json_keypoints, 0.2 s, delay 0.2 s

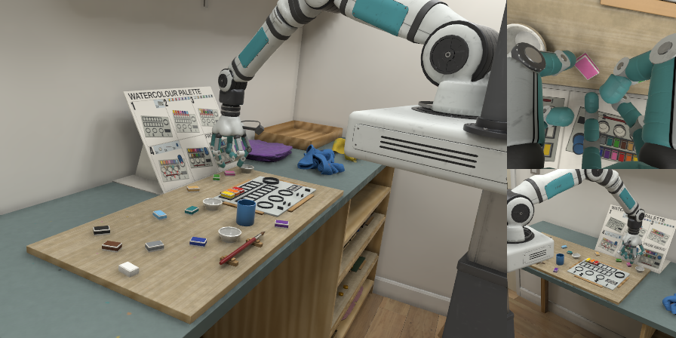R 712 -75 57, 0 0 -100, 54 84 0, 35, tips 0 -41 147, 26 -8 108, 10 15 146, -11 15 146, -26 -8 109. Base. Camera -186 875 406, 62 -74 -27, -75 -65 9
{"arm": {"points": [712.1, -75.4, 177.3, 696.8, -98.2, 57.3, 726.7, -51.7, 57.4], "thumb": [0.0, -40.6, 146.8], "index": [25.8, -8.4, 108.4], "middle": [10.4, 14.8, 146.4], "ring": [-10.5, 14.8, 146.3], "little": [-25.9, -8.3, 108.6]}, "base": [0.0, 0.0, 0.000]}

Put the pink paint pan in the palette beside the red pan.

{"arm": {"points": [711.4, -74.6, 153.2, 696.3, -98.3, 33.3, 726.5, -51.9, 33.1], "thumb": [0.0, -40.6, 146.7], "index": [25.4, -7.9, 108.5], "middle": [11.0, 15.5, 147.2], "ring": [-11.0, 15.4, 146.1], "little": [-26.0, -8.3, 108.5]}}
